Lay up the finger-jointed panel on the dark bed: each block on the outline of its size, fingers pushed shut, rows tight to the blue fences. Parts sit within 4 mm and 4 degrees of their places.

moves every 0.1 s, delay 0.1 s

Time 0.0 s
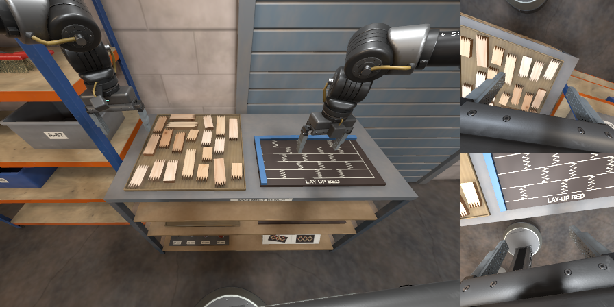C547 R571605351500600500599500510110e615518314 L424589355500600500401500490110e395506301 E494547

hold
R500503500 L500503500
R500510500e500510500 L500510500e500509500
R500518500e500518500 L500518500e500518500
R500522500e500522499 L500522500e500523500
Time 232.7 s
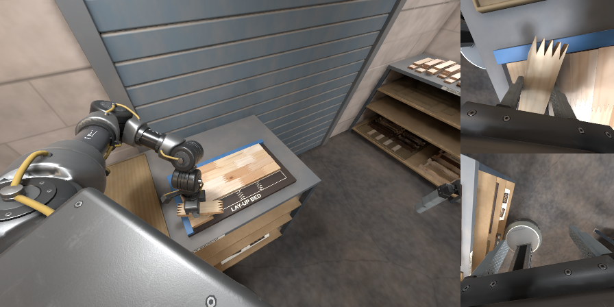C548 R627605289500600500587500451110e642517233 L470672328500600500488500599047e416581352 E529549

L554500516500481500500e554495512
L549500515500483500500
L544500514500485499500
L533499510500488499500e530495503
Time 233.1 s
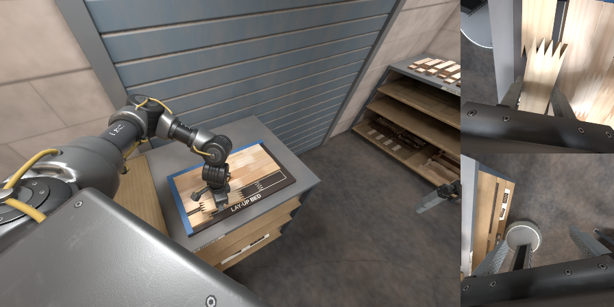C548 R627605289500600500587500451110e642518233 L491672335499600500463500593047e438579357 E529549

L523499507500491499500e525490503
L512499504
hold
L500500500
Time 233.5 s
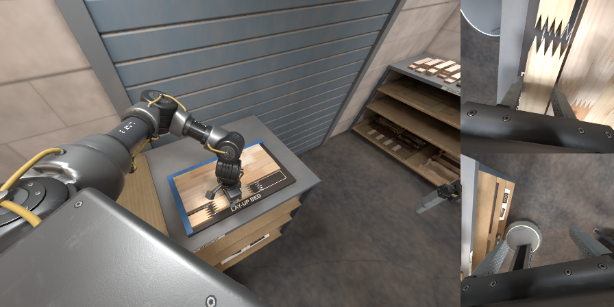C548 R627605289500600500587500451110e642518233 L499672337500600500454500589047e448577358 E529549

hold
hold
L499507499
L498514498
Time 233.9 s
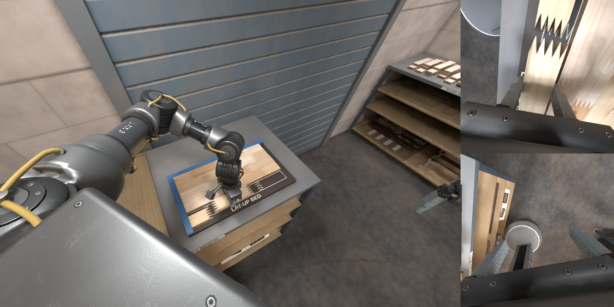C548 R627605289500600500587500451110e642518233 L500672338500600500454500589047e448577358 E529549

L497518497
L496518497
L493514496
L491508495
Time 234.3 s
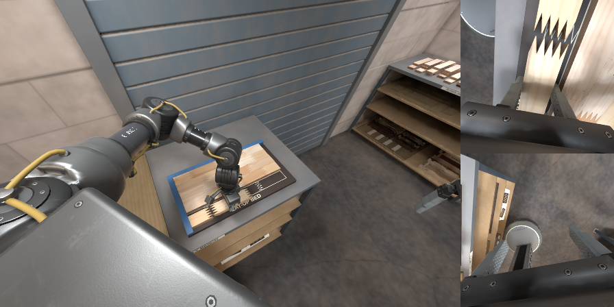C548 R627605289500600500587500451110e642518233 L498680336500600500454500589047e448582356 E529549

L489503494500500501500
L488501493
L487501494
L488501494499500502500
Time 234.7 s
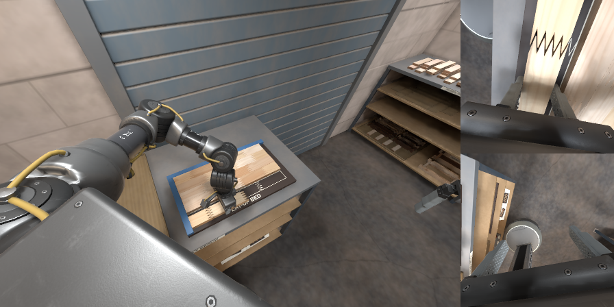C548 R627605289500600500587500451110e642518233 L494681335500600500454500589047e445583356 E529549

hold
hold
R497498499 L491501496
R497498499
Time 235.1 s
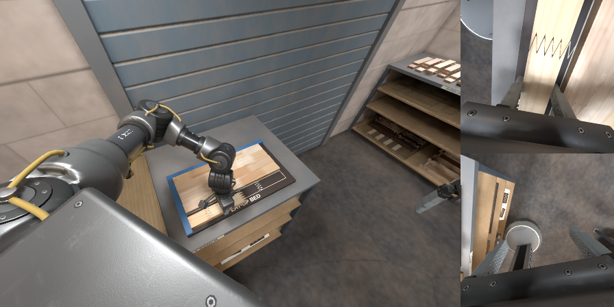C548 R627605289500600500587500451110e642518233 L493681334500600500454500589047e443583355 E529549

hold
L496501498
R499499499 L498501499500500500500
L500501500500500500510
L500501500500500500507
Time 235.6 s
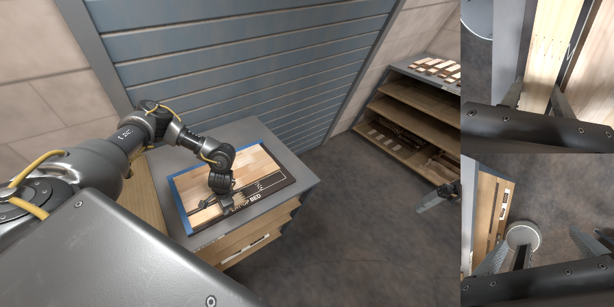C548 R627605289500600500587500451110e642518233 L493681334500600500454500589047e443584355 E529549

hold
hold
L500495500
L500485500e501488504
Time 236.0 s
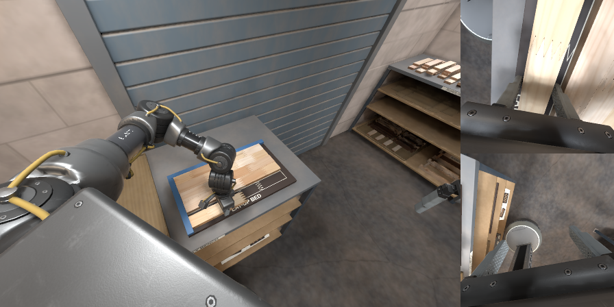C548 R627605289500600500587500451110e642518233 L493681334500600500454500589054e444584355 E529549

L494478497500501500500e496482506
L484476492500505500500e488483505
L470481485500509500504
L458490478500512500500
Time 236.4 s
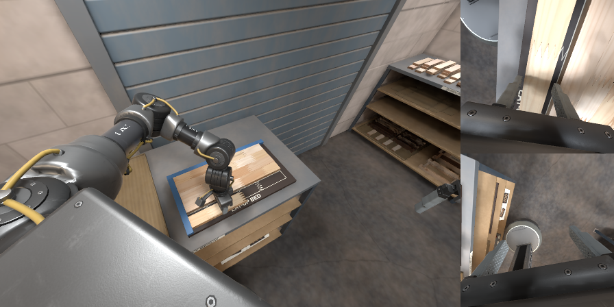C548 R627605289500600500587500451110e642518233 L490674332500600500456500590054e441578357 E529549

L450497475500514500500
L447500473500515500500
L448500473500515500500
L447499472500516501500
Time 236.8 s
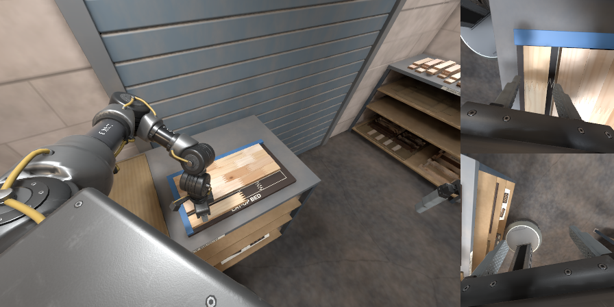C548 R627605289500600500587500451110e642518233 L472671323500600501473500596058e426578355 E529549

L448499472499516501500
L448499473499515500500e446496476
L447500473500515500500e439494470
L447500473500515500500
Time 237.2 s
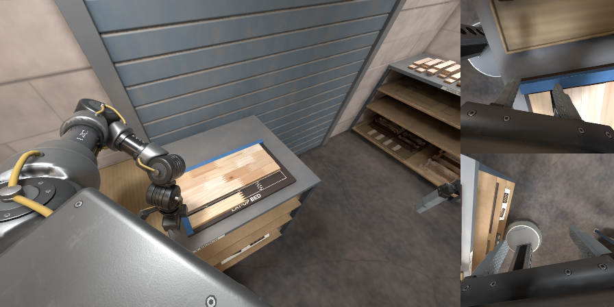C548 R627605289500600500587500451110e642518233 L450671312500600500495500600058e405578348 E529549

L447500472500516500500
L448499473500516500500
L448499472500516500500
L448499473500516500500
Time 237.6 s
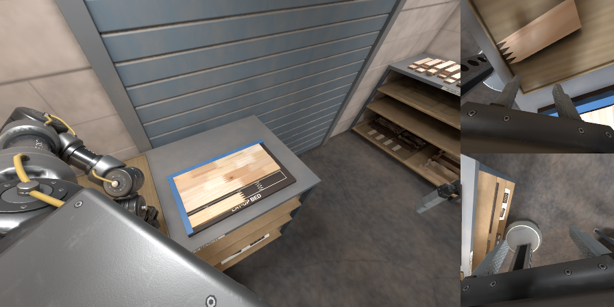C548 R627605289500600500587500451110e643518233 L432671302500600500514500599058e378573330 E529549

L449499474500516500500
L448499475500516499500
L448499474500516499500
L447499475500516499500
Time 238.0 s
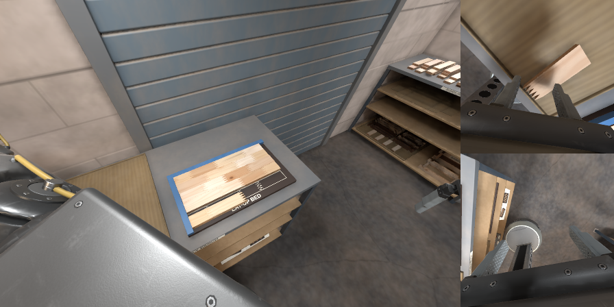C548 R627605289500600500587500451110e642518233 L408670290499600500538501593058e362557312 E529549

Re500500500 L447499474501516500500e497482493
L448499474501516500500e501492501
L448500473500516500500e502500504
L448500474500516499500e501506504
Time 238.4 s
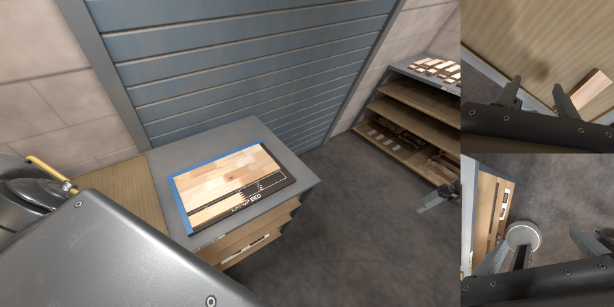C548 R627605289500600500587500451110e642518233 L386670280499600500557500582058e360548308 E529549

L448500474500516500500e501512504
L449499474500516500500e501516501
L449500473500515500500
L448499473500515500500
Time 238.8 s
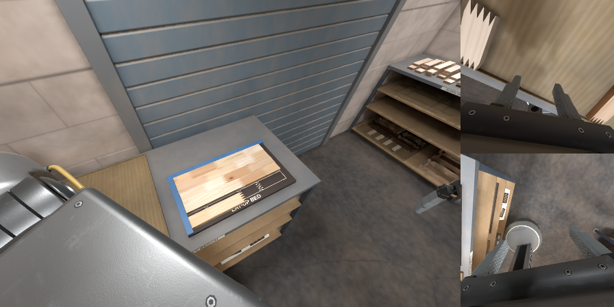C548 R627606289500600500587500451110e642518233 L365670269500600500574500567058e361553309 E529549

L450500474500515501500
L453500475500514501500
L461500479500511500500e495522483
L471499485501508500500
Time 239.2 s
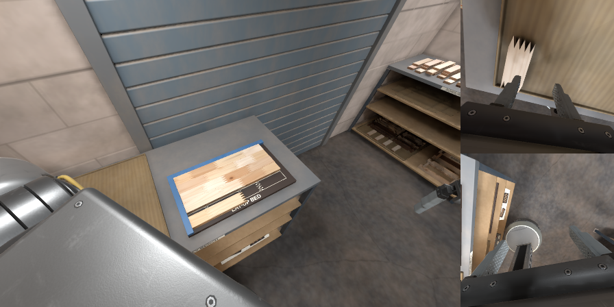C548 R627606289500600500587500451110e643518233 L344670259500600500587500550058e359563305 E529549

L482499490500505501500
hold
hold
hold
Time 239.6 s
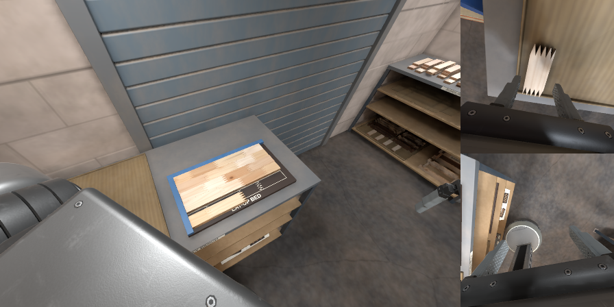C548 R628605289500600500587500451110e643518233 L336670254500600500590500543058e358567300 E529549

L499510501
L499521501
L500528500501501500500
L500529500
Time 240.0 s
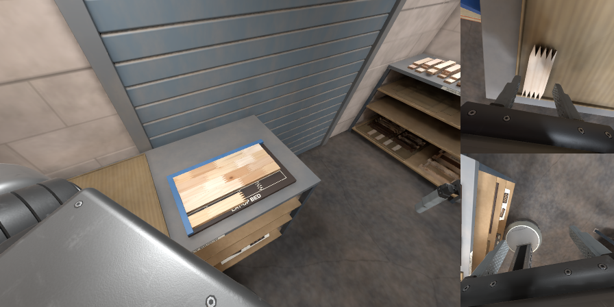C548 R627605289500600500587500451110e642518233 L336673254500600500590500543058e358569299 E529549

L500525500500500500500
L500518501
L500509500
hold
